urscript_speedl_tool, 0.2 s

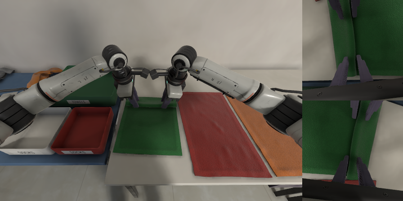R 62 425 397, -14 97 20, 0 -20 98, 26. L -73 424 402, 15 97 20, 0 20 -98, 26. Base. Head 0 46. Camera 1285, 0 72 70, 100 0 0

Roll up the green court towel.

speedl(in_tool([-0.011, -0.014, 0.051, -0.02, -0.02, -0.01]), a=5) # right
rq_move(204) # right
speedl(in_tool([-0.007, 0.014, 0.052, 0.02, -0.02, 0.00]), a=5) # left
rq_move(204) # left
set_base([0.000, 0.000, 0.00])
set_head([0.00, 0.00])
